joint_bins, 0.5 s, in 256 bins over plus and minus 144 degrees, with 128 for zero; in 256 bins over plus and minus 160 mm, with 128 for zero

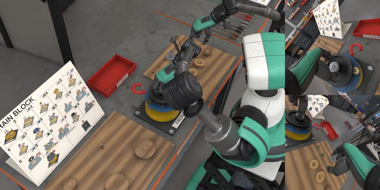R joints 112 81 -74 128 97 -75 19, 423 -224 1089, 1 0 -100, 86 50 1, 23, tips 15 20 124, 16 73 126, 6 43 75, -10 40 66, -21 39 60. L joints 147 16 -119 110 107 -95 138, 434 67 1038, 1 0 -100, -49 -87 -1, 33, tips 15 -18 125, 24 -65 125, 6 -67 126, -10 -43 56, -22 -42 51. Torso joints 217. Base. Camera 23 837 2048, 35 -53 -77, -83 -56 0

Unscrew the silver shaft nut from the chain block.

128 128 128 128 128 128 128 61 128 128 128 128 128 128 128 128 128 128 128 128 128 128 128 128 132 129 134 122 132 120 95 125 146 131 129 120 130 128 120 131 128 128 128 128 128 128 128 128 128 128
